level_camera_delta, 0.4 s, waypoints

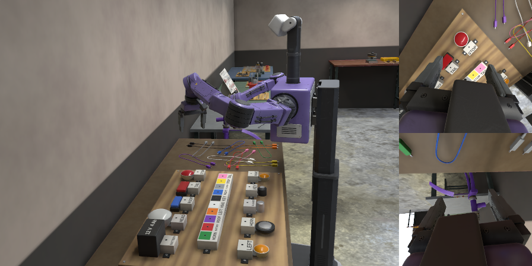R 187 619 2224, -4 79 61, -100 1 -7, 94. L -55 471 1650, -7 98 19, 93 0 37, 94. Base. Camera 749, -1 29 96, 100 4 0

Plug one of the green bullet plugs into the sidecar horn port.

R505497498500500501500 L506497498500500501500 B402500499
